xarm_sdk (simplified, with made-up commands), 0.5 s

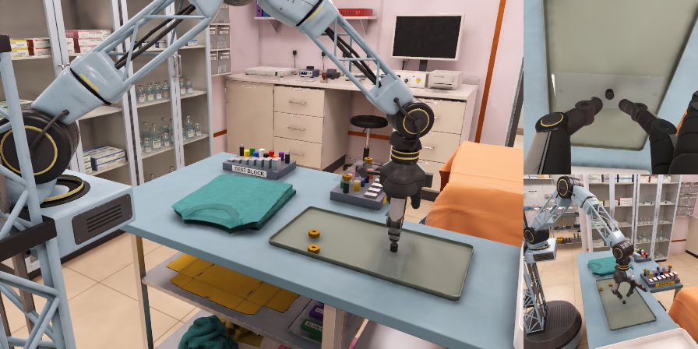R 560 -583 71, 5 0 -100, 99 9 5, 26, tips 0 -26 175, 30 124 157, 0 24 178, -30 125 157. Base. Camera -392 -756 537, 81 47 -34, 50 -86 0
arm.set_servo_cartesian([560.1, -583.3, 71.5, 177.0, 0.2, 95.4])
arm.set_gripper_position(144)
arm.move_thumb(0.0, -25.5, 175.3)
arm.move_index(30.3, 124.4, 157.4)
arm.move_middle(0.0, 23.6, 178.1)
arm.move_ring(-30.3, 124.5, 157.2)
base.move(0.0, 0.0, 0.0)

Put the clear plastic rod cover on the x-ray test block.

arm.set_servo_cartesian([560.3, -583.0, 41.8, 177.5, 0.2, 94.7])
arm.set_gripper_position(141)
arm.move_thumb(0.0, -25.8, 175.4)
arm.move_index(30.3, 123.9, 158.1)
arm.move_middle(0.0, 22.5, 178.2)
arm.move_ring(-30.3, 124.5, 157.3)
base.move(0.1, 0.0, 0.0)
